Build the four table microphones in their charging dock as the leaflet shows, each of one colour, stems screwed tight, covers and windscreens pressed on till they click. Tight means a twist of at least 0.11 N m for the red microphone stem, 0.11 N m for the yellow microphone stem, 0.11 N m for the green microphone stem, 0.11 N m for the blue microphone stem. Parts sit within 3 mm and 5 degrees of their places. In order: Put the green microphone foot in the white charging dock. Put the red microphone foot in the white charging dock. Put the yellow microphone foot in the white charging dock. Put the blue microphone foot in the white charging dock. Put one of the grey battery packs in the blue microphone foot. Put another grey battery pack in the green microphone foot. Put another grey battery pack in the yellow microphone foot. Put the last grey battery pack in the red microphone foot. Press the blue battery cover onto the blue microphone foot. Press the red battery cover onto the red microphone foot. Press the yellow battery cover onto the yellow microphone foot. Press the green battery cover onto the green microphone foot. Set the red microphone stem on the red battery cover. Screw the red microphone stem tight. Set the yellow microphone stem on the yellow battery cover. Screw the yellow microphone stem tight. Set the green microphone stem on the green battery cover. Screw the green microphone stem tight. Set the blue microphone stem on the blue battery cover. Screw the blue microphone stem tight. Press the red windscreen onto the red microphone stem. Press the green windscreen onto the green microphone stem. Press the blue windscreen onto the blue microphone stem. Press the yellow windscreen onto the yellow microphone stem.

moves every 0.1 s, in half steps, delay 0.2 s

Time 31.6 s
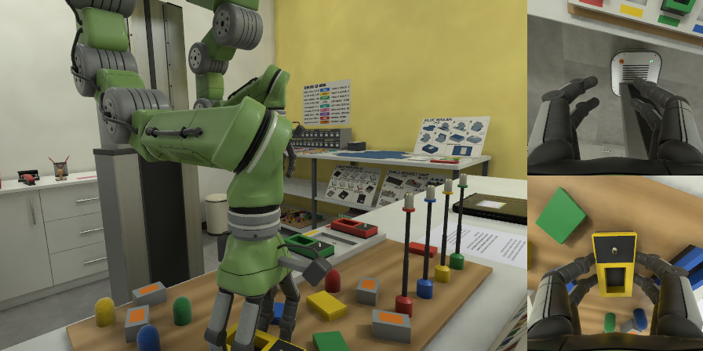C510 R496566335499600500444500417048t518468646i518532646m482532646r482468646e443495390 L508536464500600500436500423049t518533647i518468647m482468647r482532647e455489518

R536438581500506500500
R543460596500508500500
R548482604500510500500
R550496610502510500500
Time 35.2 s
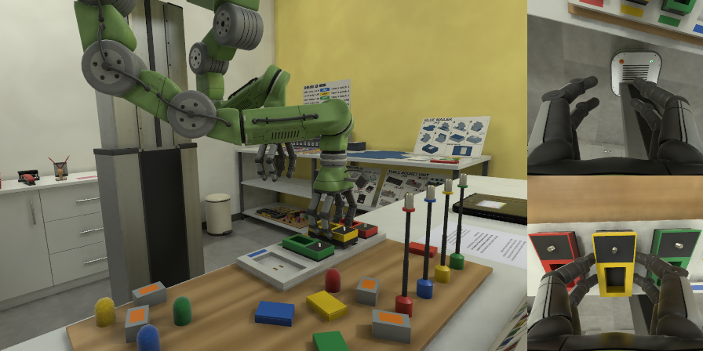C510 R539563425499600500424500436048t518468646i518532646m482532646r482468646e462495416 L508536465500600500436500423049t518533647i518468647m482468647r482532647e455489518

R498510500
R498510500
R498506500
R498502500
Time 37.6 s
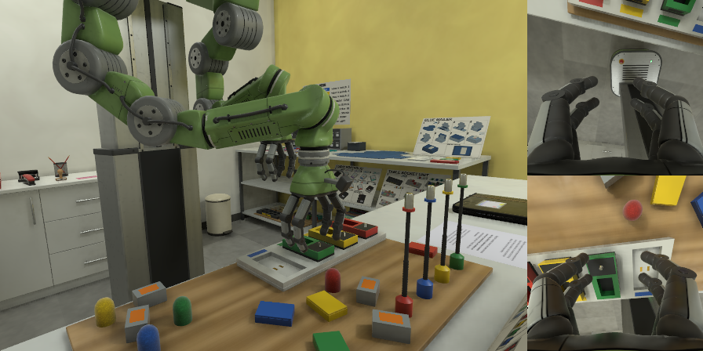C510 R520558393500600501416501445073t518455646i518544647m482545647r482455646e444498407 L508536465500600500436500423049t518533647i518468647m482468647r482532647e455489518

R440500395500512502500
R440500395498512502500
R440500395498512502500
R440500395498512502500
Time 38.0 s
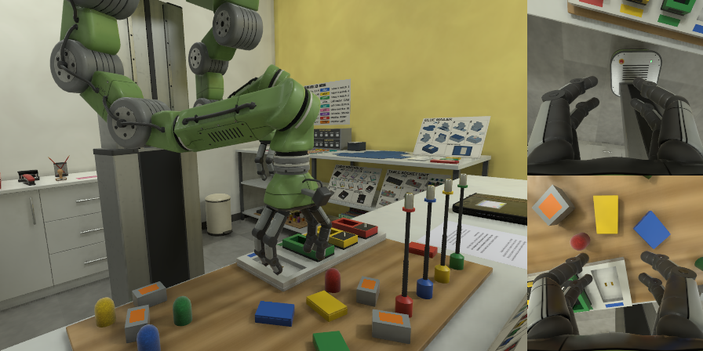C510 R508558372500600501412501452073t518455646i518544647m482545647r482455646e438498404 L508536465500600500436500423049t518533647i518468647m482468647r482532647e455489518

R440500395498512502500
R440500395498510502500
R442500395498510500500
R442500395498512500500
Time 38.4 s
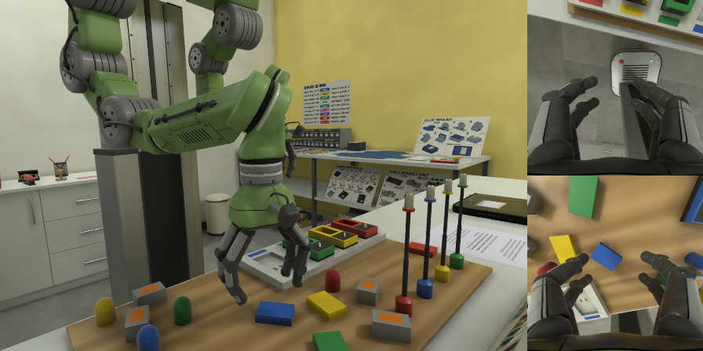C510 R494558348500600501408501460073t518455646i518544647m482545647r482455646e436497400 L508536465500600500436500423049t518533647i518468647m482468647r482532647e455489518

R440500395498512502500
R440498397498512502500
R447498406498510502500
R456500420498508502500
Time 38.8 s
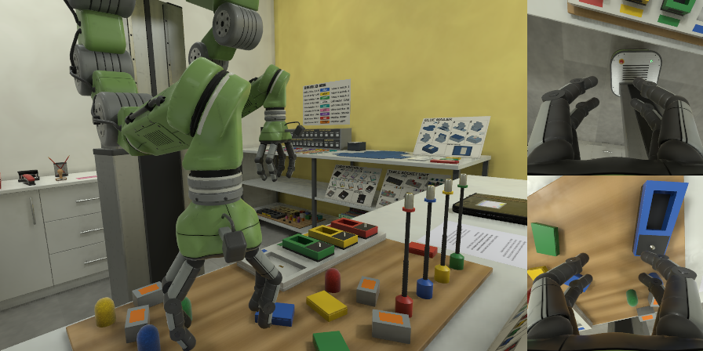C510 R483558329500600501406501467073t518455646i518544647m482545647r482455646e437496391 L508536465500600500436500423049t518533647i518468647m482468647r482532647e455489518

R466502441498506500500
R477506462498504500500
R489504481
hold
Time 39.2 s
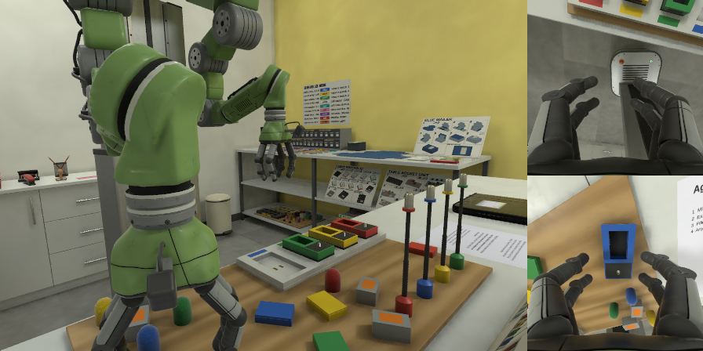C510 R475559316500600501404500472073t518455646i518544647m482545647r482455646e438494383 L508536464500600500436500423049t518533647i518468647m482468647r482532647e455489518

R500498502
hold
hold
hold
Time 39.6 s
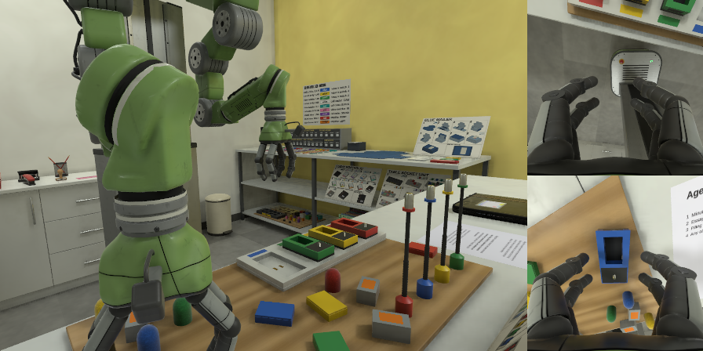C510 R475559316500600500404500472073t518455646i518544647m482545647r482455646e438494383 L508536465500600500436500423049t518533647i518468647m482468647r482532647e455489518

hold
R500498504
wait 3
R502522502t500505500i500495500m500495500r500505500
R502542502
R502544502t500505500i500495500m500495500r500505500
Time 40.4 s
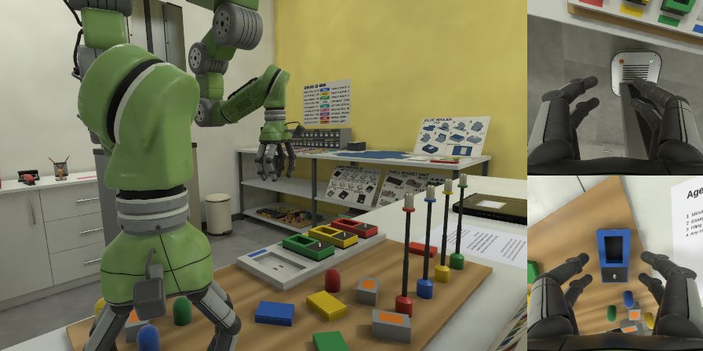C510 R475560316500600500404500472072t518456646i518544647m482544647r482456646e438495383 L508536465500600500436500423049t518533647i518468647m482468647r482532647e455489518

R500528500t500505500i500495500m500495500r500505500
R500514502t500505500i500495500m500495500r500505500
R498504502t500505500i500495500m500495500r500505500
R500500502t500505500i500495500m500495500r500505500
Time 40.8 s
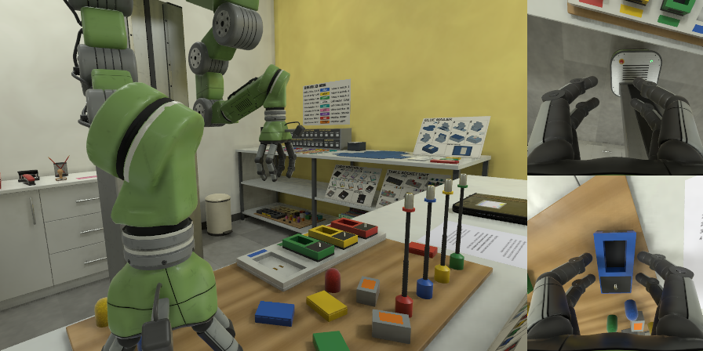C510 R475567316500600501404500472060t518462647i518538647m482539647r482461646e438497383 L508536464500600500436500423049t518533647i518468647m482468647r482532647e455489518

Rt500505500i500495500m500495500r500505500
Rt500505500i500495500m500495500r500505500
Rt500499500i500500499m500499500r500501500
Rt500508499i500488498m500488498r500511498
